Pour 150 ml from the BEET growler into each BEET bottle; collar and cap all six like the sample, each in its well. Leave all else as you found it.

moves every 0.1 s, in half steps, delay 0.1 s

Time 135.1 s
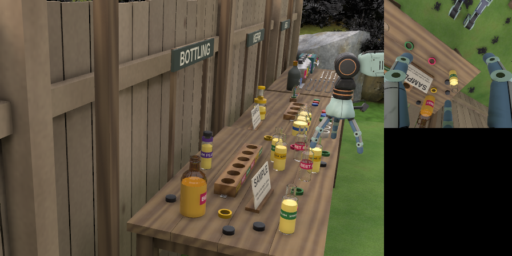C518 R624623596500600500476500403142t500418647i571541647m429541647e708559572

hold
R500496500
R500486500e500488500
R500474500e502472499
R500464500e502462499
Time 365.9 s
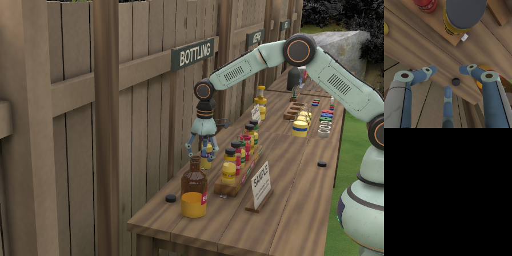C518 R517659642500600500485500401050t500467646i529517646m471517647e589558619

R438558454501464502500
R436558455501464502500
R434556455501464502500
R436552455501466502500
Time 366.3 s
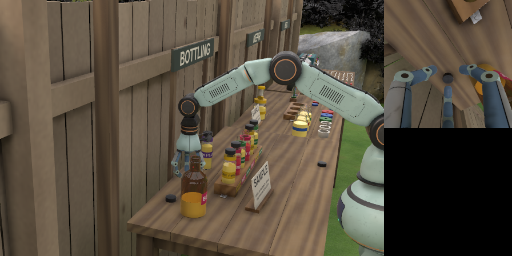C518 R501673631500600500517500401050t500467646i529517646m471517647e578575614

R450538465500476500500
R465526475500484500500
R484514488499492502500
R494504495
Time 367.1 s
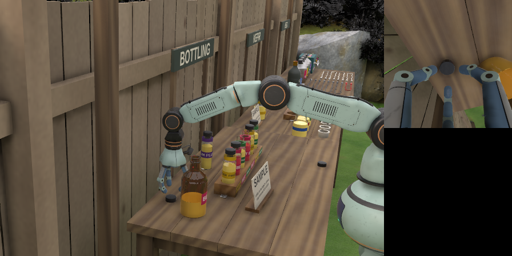C518 R493679625499600500530500404050t500467646i529517646m471517647e574587612

R497524503502500499500
R497534503
R500536500
R500530500
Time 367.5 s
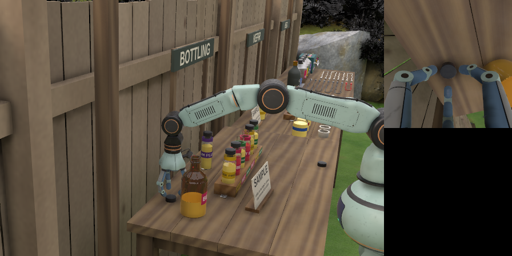C518 R492685625500600500530500404050t500467646i529517646m471517647e573592612

R500524500
R500514500
hold
hold
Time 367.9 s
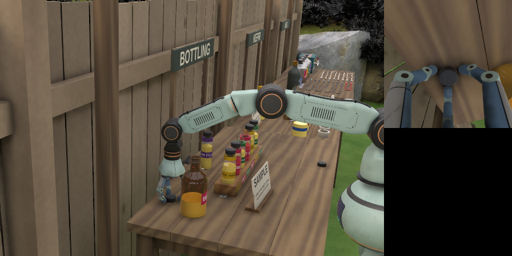C518 R492689625500600500530501404050t500467646i529517646m471517647e572594612

Rt500505500i495497500m505497500
Rt500503500i497498499m504498499
Rt500512496i484491494m516491494
Rt500504500i496498500m504498500
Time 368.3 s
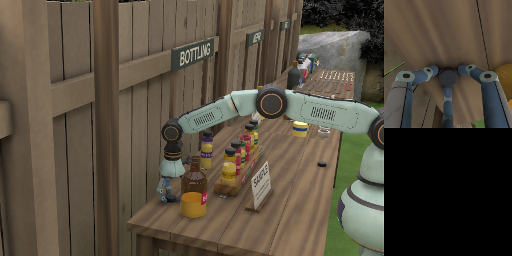C518 R492689625500600500530501404042t500471646i525515646m475515646e572594612

Rt500500501i502501501m499501501
Rt500509497i489494495m512493495
Rt500521490i473485484m527484484
Rt500529484i465480475m534480475
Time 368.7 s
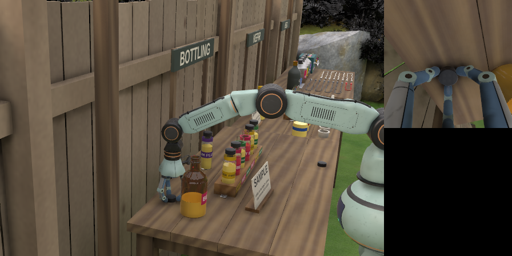C518 R492689625500600500530501404034t500474645i522513645m479512645e572594612

Rt500527485i467481477m533481477
Ri468482478
Rt500526486
hold
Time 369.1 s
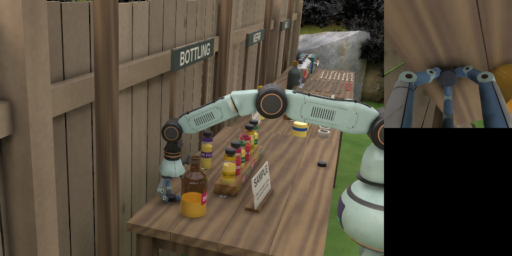C518 R492689625500600500530501404032t500476644i521512644m480512644e572594612

hold
R503480503
R509458510500504500500
R523438522500510500500
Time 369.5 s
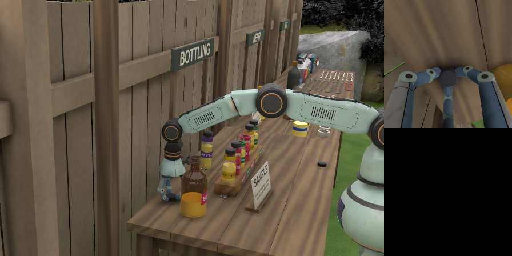C518 R493686626500600500529501404032t500476644i521512644m480512644e573590612

R537426533499516498500
R544418543499518498500
R550420547500520500500
R555426550500520500500
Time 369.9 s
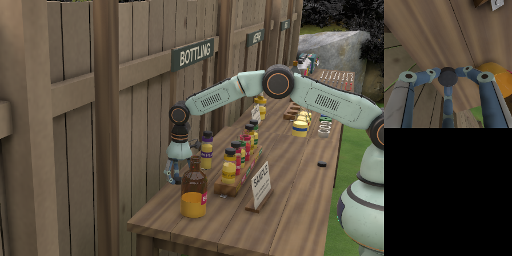C518 R501670634500600500518500402032t500476644i521512644m480512644e580571616

R558432553499522498500
R562442558499522498500
R567450561499524498500
R569456562499524498500
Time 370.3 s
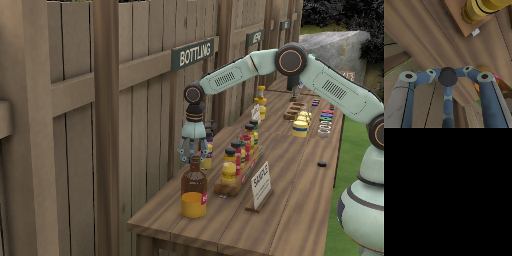C518 R514656646499600500501500400032t500476644i521512644m480512644e591556621

R570458564499524498500
R570460564499522498500
R570462566502522499500
R573462568502524499500
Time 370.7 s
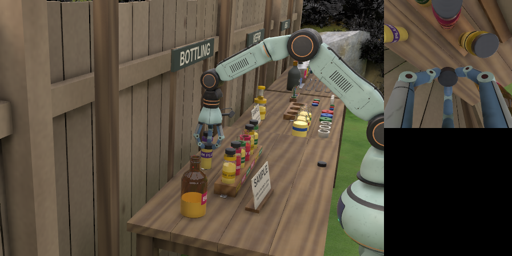C518 R530647660500600500483500401032t500476644i521512644m480512644e602546626

R572466566499524498500
R573474568499522498500
R574484569499522498500
R573492568500520500500
